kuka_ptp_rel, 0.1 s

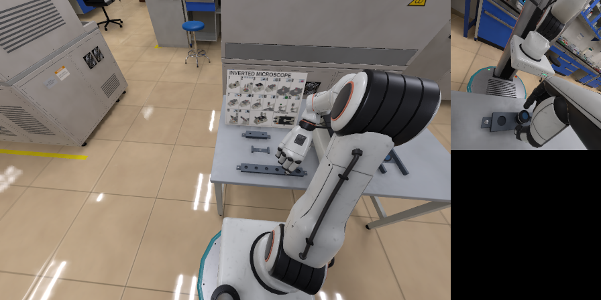R joints 17 25 105 -25 104 158, 435 -104 774, 0 0 -100, -86 50 0, 29, tips 21 32 177, 22 101 178, 9 62 105, -14 57 93, -30 56 84. Torso joints 377. Base. Camera 15 162 1435, 59 5 -80, 9 -100 0

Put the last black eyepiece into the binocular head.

PTP_REL {A1 0.19, A2 -0.20, A3 0.21, A4 0.34, A5 -0.27, A6 -0.11}
